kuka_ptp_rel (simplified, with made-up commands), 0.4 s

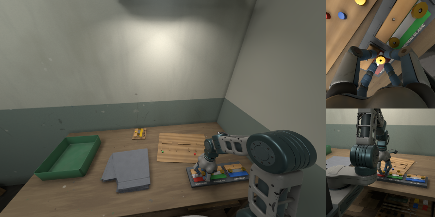R joints 84 -87 14 130 0 36 -165, 371 -148 60, 0 0 -100, -98 20 0, 33, tips 0 -26 157, 26 0 157, 0 26 157, -26 0 157. Torso joints 575. Base. Camera 29 152 770, 85 -10 -52, -12 -99 0

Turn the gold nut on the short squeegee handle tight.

PTP_REL {A1 -0.37, A2 0.42, A3 -0.16, A4 0.28, A5 -0.03, A6 -0.14, A7 8.22}
GRIP(19.3)
SET_thumb({thumb_x 0.0, thumb_y 5.3, thumb_z 0.0})
SET_index({index_x -6.3, index_y 0.0, index_z 0.0})
SET_middle({middle_x 0.0, middle_y -5.4, middle_z 0.0})
SET_ring({ring_x 5.0, ring_y 0.0, ring_z 0.0})
